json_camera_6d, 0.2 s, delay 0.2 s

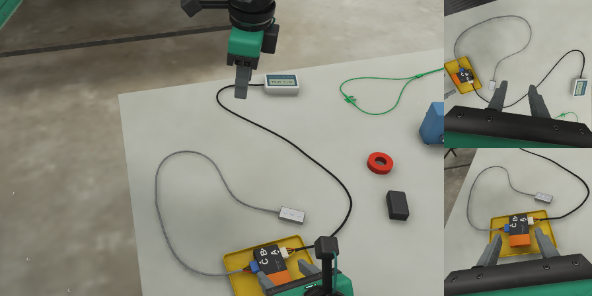R 98 201 712, -25 -10 96, 95 -23 22, 60. L 37 -112 764, -5 67 74, 20 -72 66, 38. Camera 719, 1 -68 -73
{"right": {"position": [0.098, 0.201, 0.712], "rotation": [-0.194, -0.969, -0.154, 0.948, -0.225, 0.225], "gripper": 0.060}, "left": {"position": [0.037, -0.112, 0.764], "rotation": [-0.979, -0.178, 0.095, 0.196, -0.722, 0.664], "gripper": 0.038}}

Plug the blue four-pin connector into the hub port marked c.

{"right": {"position": [0.107, 0.168, 0.647], "rotation": [-0.181, -0.971, -0.154, 0.950, -0.213, 0.227], "gripper": 0.060}, "left": {"position": [0.036, -0.112, 0.764], "rotation": [-0.979, -0.178, 0.096, 0.196, -0.722, 0.664], "gripper": 0.038}}
